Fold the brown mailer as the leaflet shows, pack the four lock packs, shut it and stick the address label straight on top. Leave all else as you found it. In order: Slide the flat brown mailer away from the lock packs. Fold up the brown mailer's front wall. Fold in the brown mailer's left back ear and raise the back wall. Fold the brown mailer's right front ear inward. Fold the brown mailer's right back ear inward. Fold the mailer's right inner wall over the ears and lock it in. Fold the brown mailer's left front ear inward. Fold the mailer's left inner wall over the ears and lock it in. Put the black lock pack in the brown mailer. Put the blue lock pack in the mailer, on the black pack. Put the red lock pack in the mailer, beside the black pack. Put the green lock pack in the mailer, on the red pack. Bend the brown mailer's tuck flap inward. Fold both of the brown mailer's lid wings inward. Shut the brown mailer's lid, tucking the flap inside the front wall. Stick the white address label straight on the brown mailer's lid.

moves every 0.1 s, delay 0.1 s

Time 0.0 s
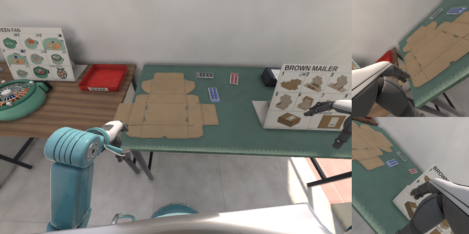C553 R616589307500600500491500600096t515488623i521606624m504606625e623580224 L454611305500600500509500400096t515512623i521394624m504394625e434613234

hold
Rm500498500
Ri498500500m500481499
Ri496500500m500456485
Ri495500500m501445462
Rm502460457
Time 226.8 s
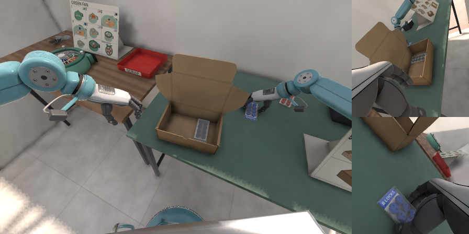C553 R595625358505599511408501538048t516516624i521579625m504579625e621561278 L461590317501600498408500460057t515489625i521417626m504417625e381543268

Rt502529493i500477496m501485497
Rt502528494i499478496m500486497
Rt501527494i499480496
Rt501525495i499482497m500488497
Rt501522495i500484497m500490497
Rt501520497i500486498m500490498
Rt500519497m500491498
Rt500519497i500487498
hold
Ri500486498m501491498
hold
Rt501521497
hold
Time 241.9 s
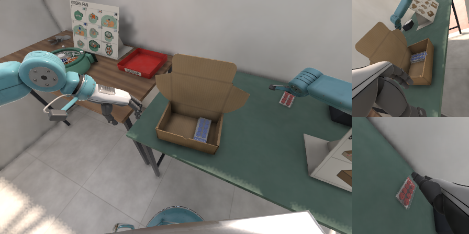C553 R635621360520598490567494574029t556604574i527643597m504653602e623555277 L461590317501600497408500460057t515489625i521417626m504417625e380543268

R500519500e495505505
R500512500t499500500
R499510500t498501500
R499509500
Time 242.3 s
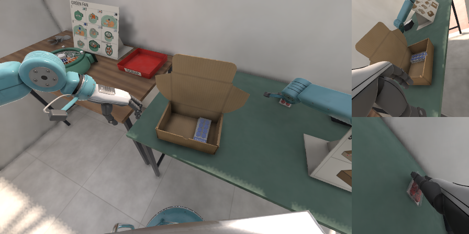C553 R635630360520598490567494574030t558603574i527643597m504653602e621558279 L461591317501600498408500460057t515489625i521417626m504417625e380543268

Rt499500500i500501500m500500499
R492503502499503500500m501500500
R477502507499509500500i501499502m501498502
R464502512499513501500i501497503
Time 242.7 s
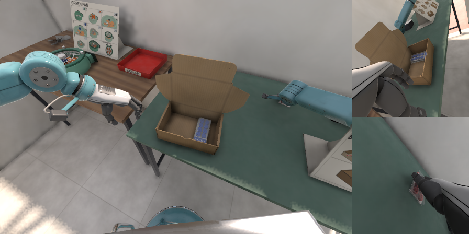C552 R633632361520597490569493572032t556604574i526646594m504655599e618561282 L461591317501600498408500460057t515489625i521417626m504417625e380543268

R459501513499514501500m501497503
R459501513499514501500t499501500m502497503
R460502514499514500500i502497503m502497503
R460502514498514501500m502497504
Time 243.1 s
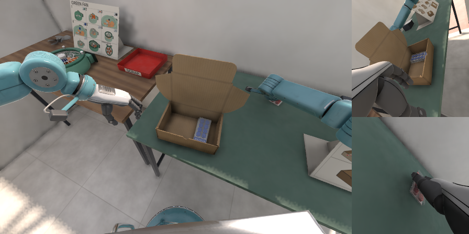C553 R619632366518598487581493558031t556603574i526645595m504654600e609564290 L461591317501600497408500460057t515489625i521417626m504417625e380543268

R460502515498514501500i502497503
R469502511499511501500t501500500i501497504
R483502505
R495495500i501497504
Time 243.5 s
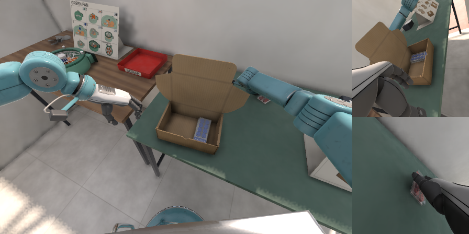C553 R603632372515597484591493541030t556604574i527644596m505654601e590566300 L461591317501600497408500460057t515489625i521417626m504417625e381543268

R499482499t499500500m500497504e510489502
R500471500
R500467500i500501499m499501499
R500467500i499502498m499502498
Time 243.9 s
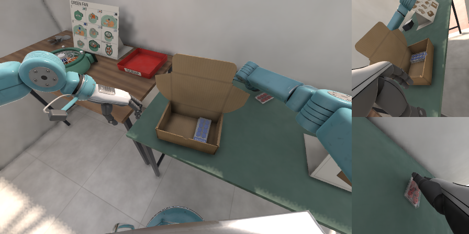C553 R602623371514598483591494541027t555604574i528641599m505651605e594561300 L461590317501600497408500460057t515489625i521417626m504417625e380543268

R501467500i499502498
R500474500m500501499
R500487500
hold
